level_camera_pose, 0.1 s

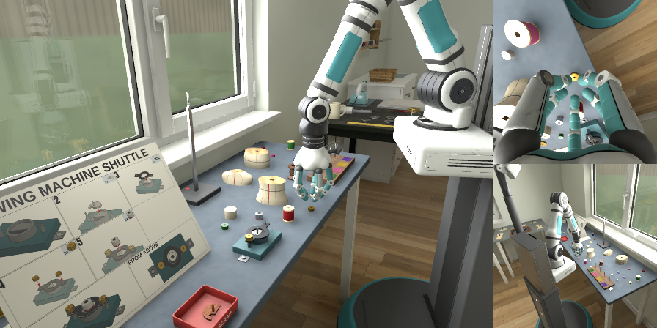R 177 449 930, 0 100 0, -40 0 -92, 27, tips 0 -21 147, 21 -7 147, 13 17 147, -13 18 147, -20 -7 147. Base. Camera 506, -1 35 94, 100 3 0
R544612483500600500460500408027t500500500i500500500m500500500r500500500l500500500 B500500500

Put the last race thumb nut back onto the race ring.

R545618483500600500460500408027m500501499
